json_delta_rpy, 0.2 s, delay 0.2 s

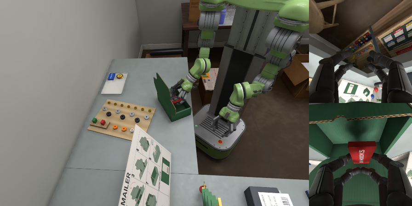R 464 -138 112, 60 -30 -75, 43 90 -2, 43, tips 18 -27 147, 18 33 147, -18 7 141, -18 -7 141. L 431 176 42, 41 -1 -91, 2 100 0, 40, tips 19 28 146, 18 -28 146, -18 -28 147, -18 28 147. Base. Camera 1004 336 852, -43 -53 -73, -71 69 -8

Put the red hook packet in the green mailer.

{"right": {"position": {"x": -0.1, "y": 0.2, "z": -28.8}, "rotation": {"roll": 0.2, "pitch": 0.1, "yaw": 0.1}, "grip": 0.23}}
